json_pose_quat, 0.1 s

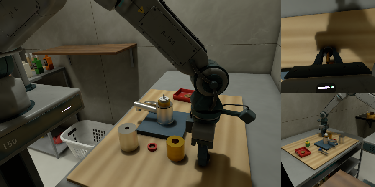R 638 148 28, 0 0 -100, 2 -100 0, 31. Base. Camera 681 -249 392, -43 81 -40, 90 43 -10
{"arm": {"position": [0.638, 0.148, 0.028], "rotation": [0.002, -1.000, -0.012, 0.002], "gripper": 0.031}, "base": [0.000, 0.000, 0.000]}

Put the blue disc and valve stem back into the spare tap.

{"arm": {"position": [0.638, 0.148, 0.034], "rotation": [0.003, -1.000, -0.012, 0.002], "gripper": 0.021}}
